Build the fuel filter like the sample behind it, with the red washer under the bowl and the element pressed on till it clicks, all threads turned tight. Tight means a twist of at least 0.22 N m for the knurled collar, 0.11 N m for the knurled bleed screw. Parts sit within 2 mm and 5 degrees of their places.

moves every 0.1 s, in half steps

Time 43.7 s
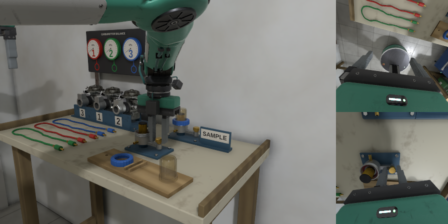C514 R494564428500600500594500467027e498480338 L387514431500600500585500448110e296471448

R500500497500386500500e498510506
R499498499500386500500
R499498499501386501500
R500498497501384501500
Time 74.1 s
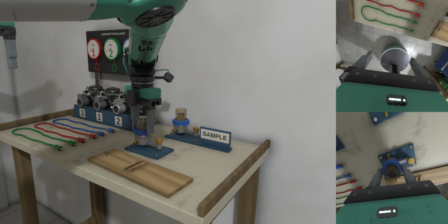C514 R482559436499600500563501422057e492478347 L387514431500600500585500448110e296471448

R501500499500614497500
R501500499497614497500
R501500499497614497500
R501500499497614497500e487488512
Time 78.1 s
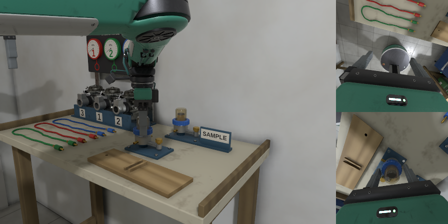C514 R482559436500600500482500598066e493484345 L387514431500600500585500448110e296471448

R500498497500466500460
R499498499500488500460
R499498499500500500490
R499498499500506500490
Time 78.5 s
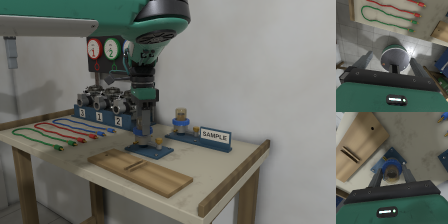C514 R482559436500600500467500594056e494484345 L387514431500600500585500448110e296471448

R499500499500530500490
R499500499501560499500
R499500499501586499500
R499500499500602500500e493490507
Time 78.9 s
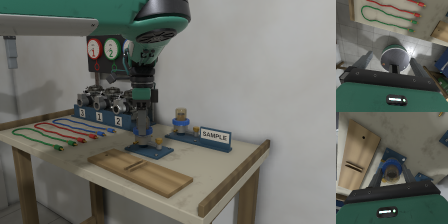C514 R482559436500600500508500600056e494484345 L387514431500600500585500448110e296471448

R499500499500608500500
R499500499499610499500
R499500499499610499500
R499500499499610499500
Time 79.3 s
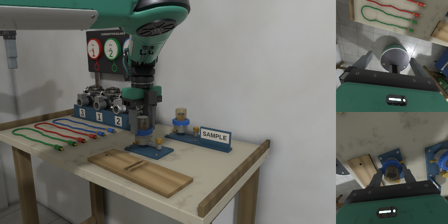C514 R482559436500600500578500562056e493481346 L387514431500600500585500448110e296471448

R500500500499610499500
R500500500500610500500
R500500500500610500500
R500500500500610500500e492490509
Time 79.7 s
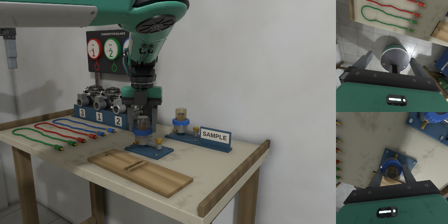C514 R482559436500600500599500484056e493480346 L387514431500600500585500448110e296471448

R500500500501610499500
R500500500500610497500
R500500500499610499500
R500500500499610499500
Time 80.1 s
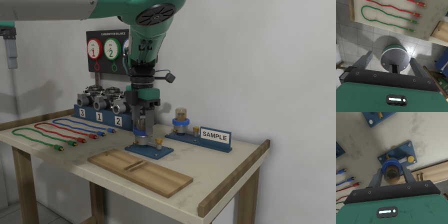C514 R482559436499600500555501416056e492477347 L387514431500600500585500448110e296471448

R501500499499610499500
R501500499497610497500
R501500499497610497500
R501500499497610497500e487488512
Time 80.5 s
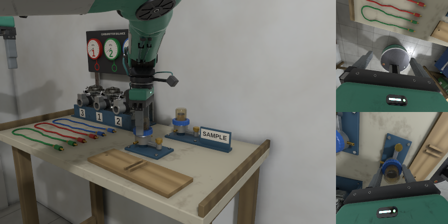C514 R482559436500600501475501403056e491475347 L387514431500600500585500448110e296471448

R501500499497610497500
R501500499497606500500
R501500499497586500500
R500500497497562500500
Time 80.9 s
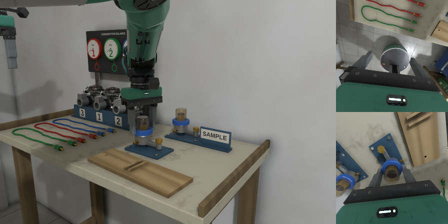C514 R482560437501600501416501446056e490472348 L387514431500600500585500448110e296471448

R500498497499534501500
hold
R500498497499502501500
hold
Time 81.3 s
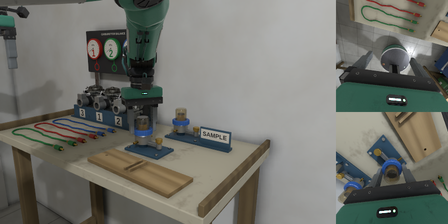C514 R482560437501600501408501460056e489471349 L387514431500600500585500448110e296471448

hold
R500498497499500501510
hold
hold
hold
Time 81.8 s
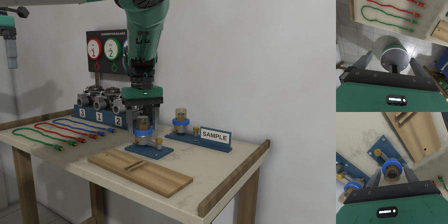C514 R482560437500600500408500460066e489472349 L387514431500600500585500448110e296471448

R500498497500494500500
R500498497500470500500
R500498497500440500500
R499498499500414500500
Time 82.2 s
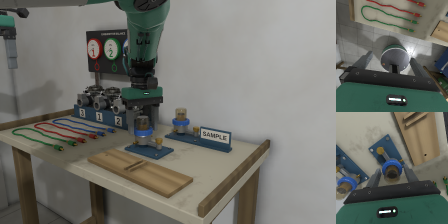C514 R482560436500600500420500440066e490473348 L387514431500600500585500448110e296471448

R499498499501398501500e501514501
R500500497501392501500
R500498497500390500500
R500498497500390500500
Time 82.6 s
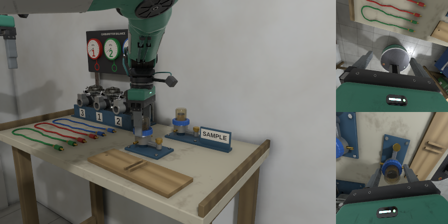C514 R482560436500600500487500401066e491475348 L387514431500600500585500448110e296471448

R499498499501390501500
R500498497501390501500
R500498497500390500500
R499498499500390500500e496512507
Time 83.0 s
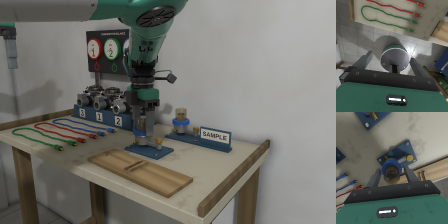C514 R482560436500600500564500424066e492478347 L387514431500600500585500448110e296471448

R499498499501390501500
R499498499501390501500
R500498497500390500500
R500498497500392500500
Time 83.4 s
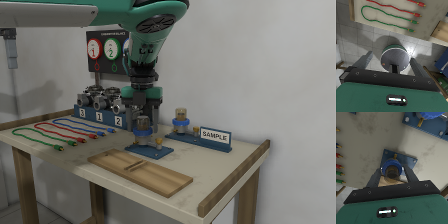C514 R482560436500600500600500496066e493480346 L387514431500600500585500448110e296471448

R500498497501390501500e499508504
R501498499501390501500
R500498500500390500500
R499498499500390500500
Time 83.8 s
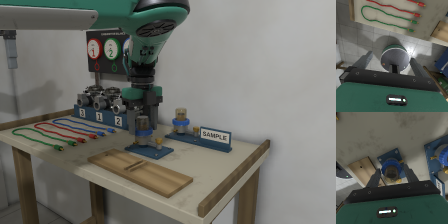C514 R482560436500600500570500571066e493482346 L387514431500600500585500448110e296471448

R497498497501390501500
R500498497501390501500
R500498497500394500500
R499498499500414500500
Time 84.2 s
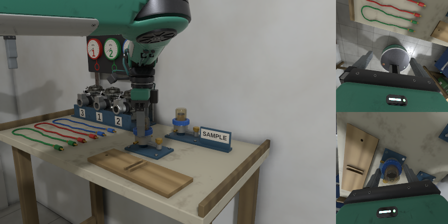C514 R482560436500600500496500600066e494484345 L387514431500600500585500448110e296471448

R499498499500438500460
R500498497500466500460
R500498497500488500460
R499498499500500500490
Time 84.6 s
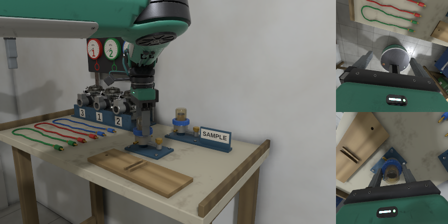C514 R482560436500600500467500594057e494485345 L387514431500600500585500448110e296471448

R499498499500506500490
R499498499500530500490e493494507
R499498499500560500500
R499498499500586500500
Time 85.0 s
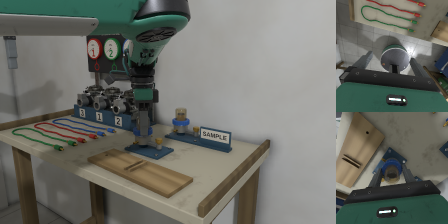C514 R482560436500600500489500599057e493483346 L387514431500600500585500448110e296471448

R499498499500602500500
R499498499500608500500
R499498499499610499500
R499498499499610499500
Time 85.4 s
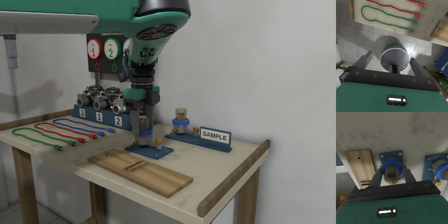C514 R482560436500600500564500577057e493482346 L387514431500600500585500448110e296471448

R499498499500610500500e493490507
R500498500500610500500
R500498500500610500500
R500498500501610499500
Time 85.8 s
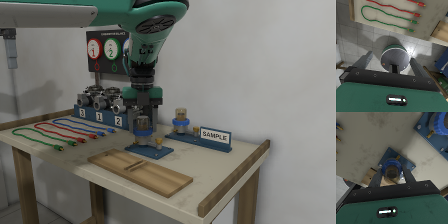C514 R482560436500600500600500505057e492480346 L387514431500600500585500448110e296471448

R500498500500610497500
R500498500499610499500
R500498500500610497500
R501498499500610497500e491486510
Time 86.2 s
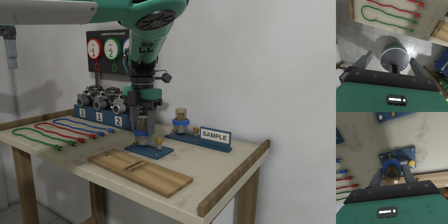C514 R482560436499600500571501430057e492479347 L387514431500600500585500448110e296471448

R501498499499610499500
R501498499499610499500
R501498499497610497500
R501498499497610497500
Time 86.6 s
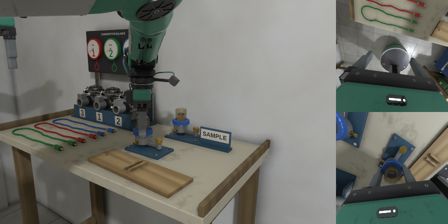C514 R482560436500600501496501400057e491475347 L387514431500600500585500448110e296471448

R501498499496610499500
R501498499497610500500
R500498497497606500500
R500498497497588500500
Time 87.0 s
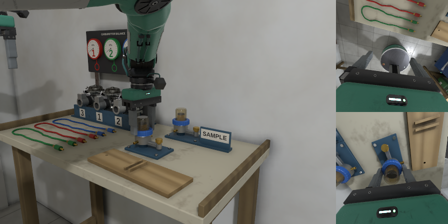C514 R482560436501600501425501434057e490473348 L387514431500600500585500448110e296471448

R500498497499564501500
R500498497499534501500
hold
hold
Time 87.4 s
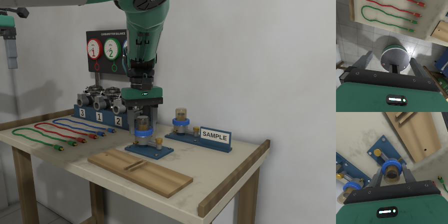C514 R482560436501600500409501459057e489472349 L387514431500600500585500448110e296471448

R500498497500500500510
hold
hold
hold
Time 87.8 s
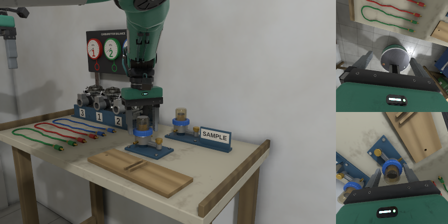C514 R482560436501600500409501460067e489472349 L387514431500600500585500448110e296471448

R499498499500496503500
R499498499500470503500
R500498497500440500500
R500498497500416500500e498510506
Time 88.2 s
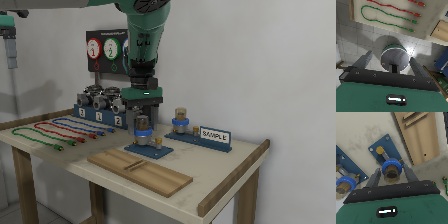C514 R482560436500600500420500440067e490473348 L387514431500600500585500448110e296471448

R499498499500398500500
R499498499501390501500
R500500497501390501500
R500498497501392501500
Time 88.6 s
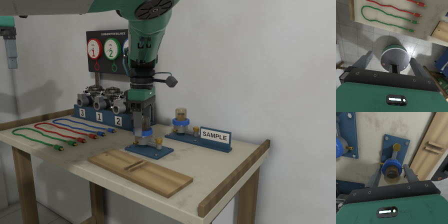C514 R482560436500600500487500401067e491476348 L387514431500600500585500448110e296471448

R499496499501390501500
R500498497500390500500
R500500497500390500500
R500498500501390501500e497508503
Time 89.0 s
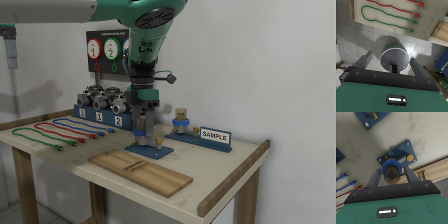C514 R482560436500600500564500424067e492479347 L387514431500600500585500448110e296471448

R500498497501392501500
R499498499501392501500
R499498499501390501500
R500498497500390500500
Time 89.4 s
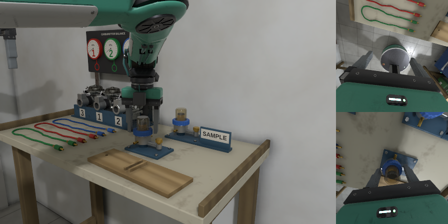C514 R482560437500600500600500495067e492480346 L387514431500600500585500448110e296471448

R500498497500390500500
R499498499501390501500
R500498497501390501500e500510500
R500498497501390501500
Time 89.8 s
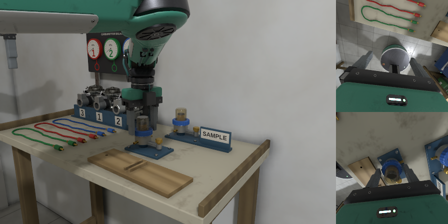C514 R482560436500600500570500571067e493482346 L387514431500600500585500448110e296471448

R500498497500390500500
R500500497500390500500
R499498499501394501500
R499496499501414501500e496504507
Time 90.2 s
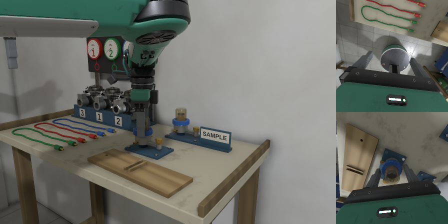C514 R482560436500600500496500600067e494484345 L387514431500600500585500448110e296471448

R499498499500438500460
R499498499500466500460
R499498499500490500460
R499498499500500500490
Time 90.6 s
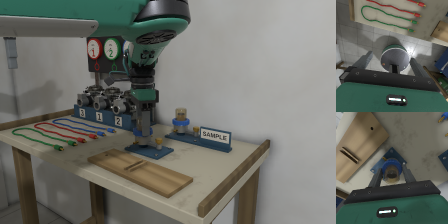C514 R482560436500600500467500595057e493484345 L387514431500600500585500448110e296471448

R499498499500506500490
R499498499500530500490
R499498499500560500500
R499498499500586500500
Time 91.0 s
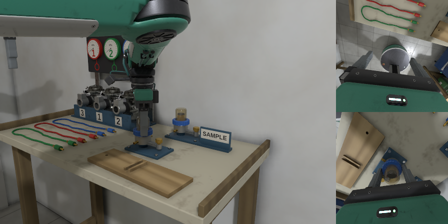C514 R482560436500600500490500599057e493484345 L387514431500600500585500448110e296471448

R499498499500602500500
R499498499499608499500
R499498499499610499500e492492509
R499498499499610499500
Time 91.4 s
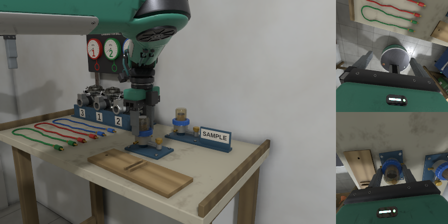C514 R482560436500600500564500577057e493482346 L387514431500600500585500448110e296471448

R499498499499610499500
R500498500500610500500
R500498500500610500500
R500498500500610500500e492490509
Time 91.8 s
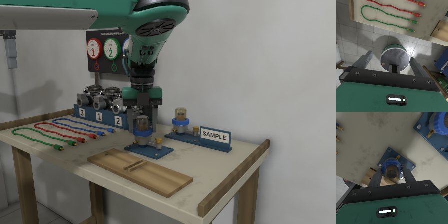C514 R482560436500600500600500505057e493481346 L387514431500600500585500448110e296471448

R500498500500610500500
R500498500499610499500
R500498500499610499500
R500498500500610497500
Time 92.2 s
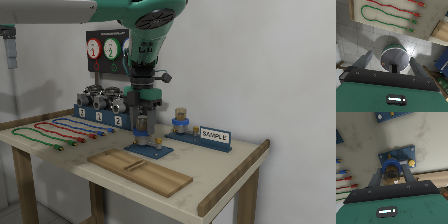C514 R482560436499600500571500429057e492479347 L387514431500600500585500448110e296471448

R501498499500610497500
R501498499500610497500
R501498499497610497500
R501498499497610497500e487490515
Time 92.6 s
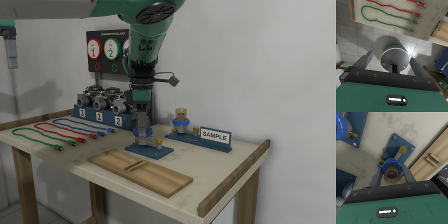C514 R482560436500600501496501400057e492477347 L387514431500600500585500448110e296471448

R501498499497610497500
R501498499497610500500
R501498499497608500500
R500498497497590500500
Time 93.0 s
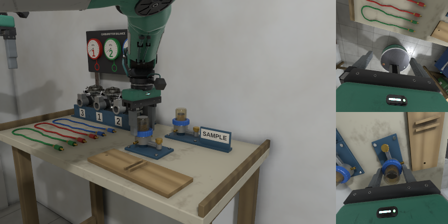C514 R482560436500600500425501434057e490474348 L387514431500600500585500448110e296471448

R500498497500566500500e491492510
R500498497500542500490
R500498497499518501490
R500498497499506501490
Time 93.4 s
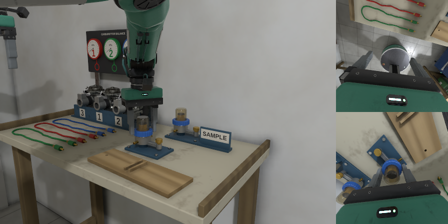C514 R482560436500600500409500458057e489472349 L387514431500600500585500448110e296471448

hold
hold
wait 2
R500498497500514500500
R500498497500524500500
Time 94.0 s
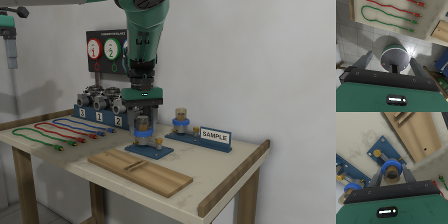C514 R482560436500600500407500464057e489472349 L387514431500600500585500448110e296471448

R499498499500518500500
hold
hold
R500498500500506500510
hold
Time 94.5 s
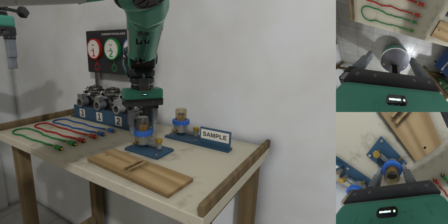C514 R482560436500600500406500467058e489472349 L387514431500600500585500448110e296471448

hold
hold
R499496499
R499484499500494500500
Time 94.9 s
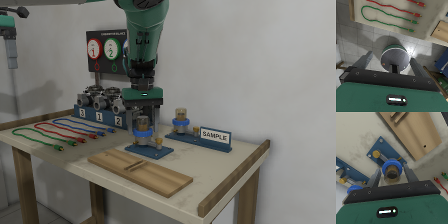C514 R482560437500600500405500469066e489471349 L387514431500600500585500448110e296471448

R500466497500484500500
R500438497500468500500
R497416495501454501500
R490412478501444501500
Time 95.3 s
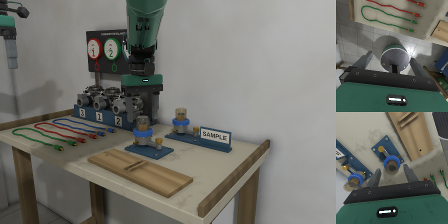C514 R482548436500600500414500448066e490466346 L387514431500600500585500448110e296471448

R482422457500438500540
R472444438500440500540
R469466427500446500529
R474480439499460501500
